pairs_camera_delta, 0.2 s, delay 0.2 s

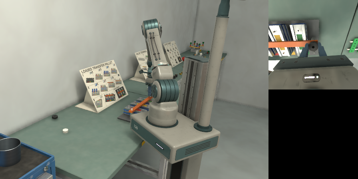R 116 28 1740, -6 94 32, 41 -27 87, 31. Base. Camera 691, 7 -94 -33

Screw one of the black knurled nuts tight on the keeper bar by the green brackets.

position x=+0 y=-5 z=-2 rotation rx=+0.2 ry=+0.0 rz=+0.1 grip=-31 | base forward=+0 left=+0 turn_left=+0.0
